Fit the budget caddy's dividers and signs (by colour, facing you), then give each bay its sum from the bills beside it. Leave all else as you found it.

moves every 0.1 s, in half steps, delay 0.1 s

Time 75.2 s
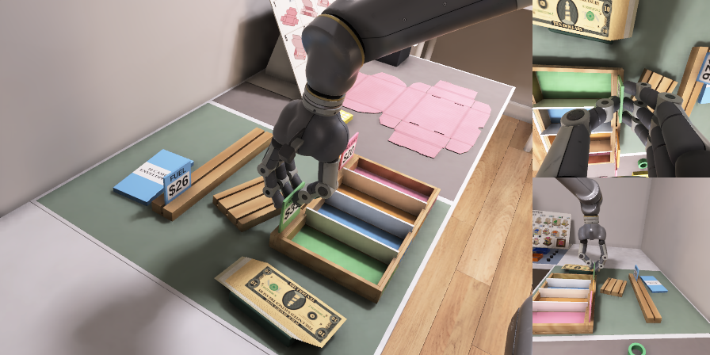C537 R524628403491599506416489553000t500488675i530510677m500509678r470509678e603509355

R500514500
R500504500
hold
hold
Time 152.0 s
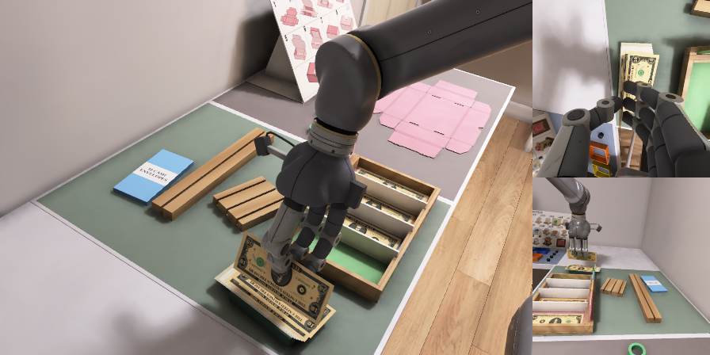C537 R520619362480595476559531574000t500489675i530511678m500512678r470511678e611505337

R553440560498494499500
R565462572498494499500
R568482575498494499500
R567510573498494499500
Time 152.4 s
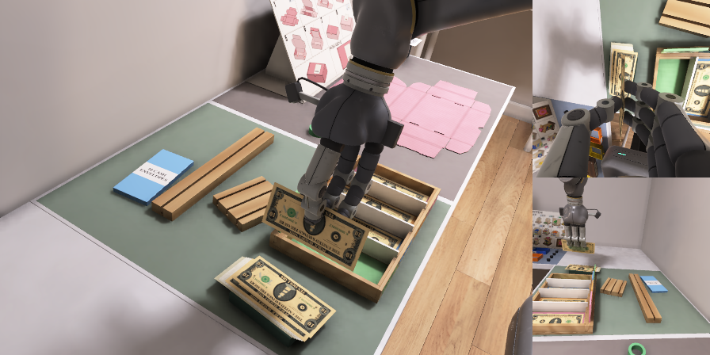C537 R533607376481595475556532577000t500489675i530511678m500512678r470511678e616504335

R561538566498494499500
R543568548500494500500
R523582529500494500500
R510576512
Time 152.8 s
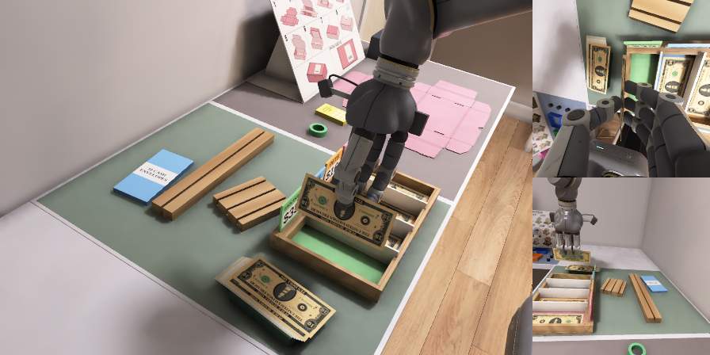C537 R544617388482594473552533579000t500489675i530511678m500512678r470511678e611505342

R502564501
R497554492
R495542491
R496522494
